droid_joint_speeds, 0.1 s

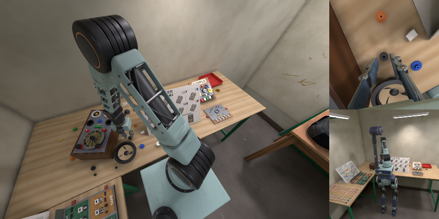R joints -25 39 5 122 -11 19 62, 379 198 851, 0 0 -100, -39 -92 0, 33. Torso joints 419. Base. Head -24 52. Camera -12 104 1548, 56 -25 -79, -41 -91 0

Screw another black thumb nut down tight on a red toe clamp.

[-0.05, 0.19, -0.05, -0.04, -0.01, -0.15, 0.02, 0.76, 0.000, 0.000, 0.000, 0.00, 0.00, 0.00]
